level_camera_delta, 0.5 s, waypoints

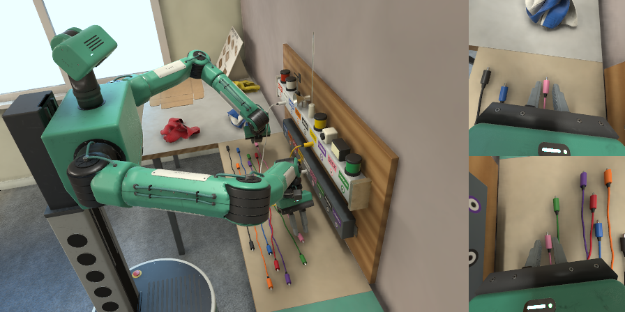R 128 878 830, 14 88 -45, -95 0 -30, 24. L 13 876 1408, -6 82 57, 100 0 10, 24. Base. Camera 913, -6 56 83, 99 10 0

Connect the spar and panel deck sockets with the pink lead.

R498519499501506499500 L500520503500493500500 B500500500
